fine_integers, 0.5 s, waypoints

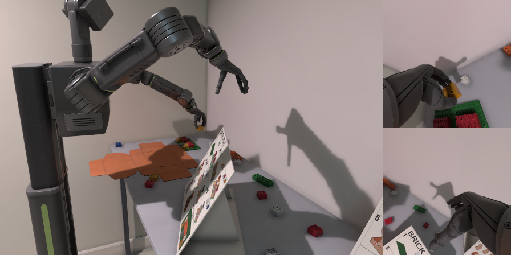R 557 -110 409, 0 0 -100, 100 0 0, 81, tips 13 -10 103, 18 89 104, 3 90 105, -11 90 102, -24 88 86. L 603 435 125, 0 0 -100, -90 -43 0, 27, tips 12 -19 104, 20 -58 105, 5 -59 105, -8 -33 49, -18 -33 44. Base. Camera 150 -1095 570, 25 93 -27, 97 -26 0
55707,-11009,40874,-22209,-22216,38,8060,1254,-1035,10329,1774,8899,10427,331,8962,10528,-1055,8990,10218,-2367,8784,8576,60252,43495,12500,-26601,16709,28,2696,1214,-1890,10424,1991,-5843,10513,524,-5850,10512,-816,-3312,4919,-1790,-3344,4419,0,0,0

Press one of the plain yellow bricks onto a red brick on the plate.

55731,-11017,40864,-22217,-22223,25,8060,1252,-1034,10329,1776,8898,10428,330,8961,10528,-1056,8989,10218,-2367,8783,8577,54380,52643,8131,-23795,20552,2,1198,1370,-3249,10125,1877,-5175,10321,485,-5163,10284,-827,-3325,4905,-1770,-3397,4354,-14,-3,4
